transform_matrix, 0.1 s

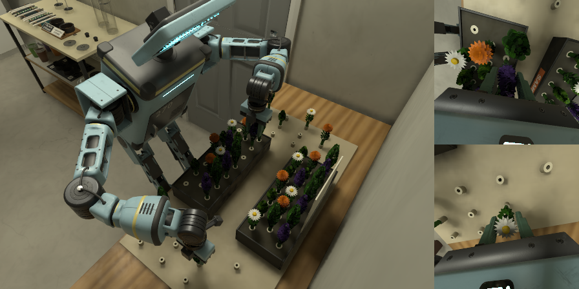R 557 -389 95, -1 0 -100, 100 1 -1, 38. L 445 101 191, 0 1 -100, 100 0 0, 40. Base. Camera 827 -622 1014, -41 52 -75, 79 61 -1
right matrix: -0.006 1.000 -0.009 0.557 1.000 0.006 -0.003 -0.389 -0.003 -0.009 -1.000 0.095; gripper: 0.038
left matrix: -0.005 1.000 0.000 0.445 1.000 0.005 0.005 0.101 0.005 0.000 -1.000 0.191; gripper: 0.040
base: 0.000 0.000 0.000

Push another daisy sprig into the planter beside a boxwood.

right matrix: -0.006 1.000 -0.009 0.557 1.000 0.006 -0.003 -0.389 -0.003 -0.009 -1.000 0.096; gripper: 0.031
left matrix: -0.005 1.000 0.000 0.445 1.000 0.005 0.003 0.100 0.003 0.000 -1.000 0.182; gripper: 0.037
